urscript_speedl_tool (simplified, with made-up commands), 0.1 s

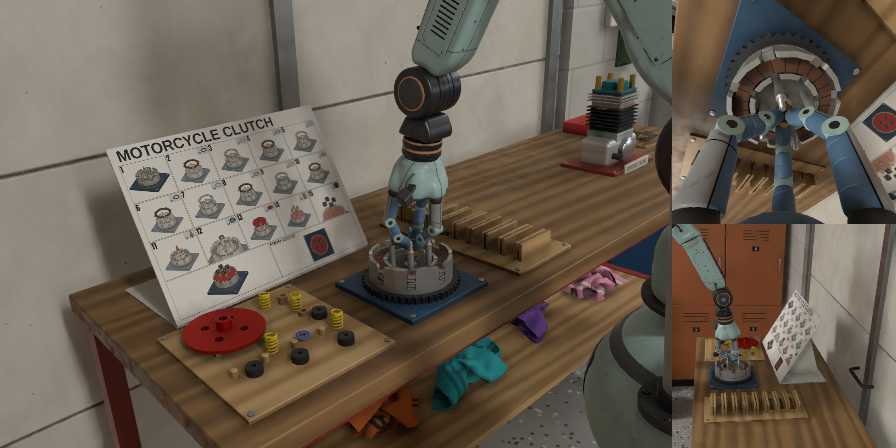R 103 406 934, -8 99 11, -64 -14 76, 5, tips 0 -10 146, 8 6 146, -10 5 146. Base. Camera 1334, -2 37 93, 100 6 0

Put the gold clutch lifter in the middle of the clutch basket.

speedl(in_tool([-0.001, -0.004, 0.023, 0.00, 0.00, 0.00]), a=5)
rq_move(255)
set_thumb([0.000, 0.000, 0.000])
set_index([0.000, 0.000, 0.000])
set_middle([0.000, 0.000, 0.000])
set_base([0.000, 0.000, 0.00])
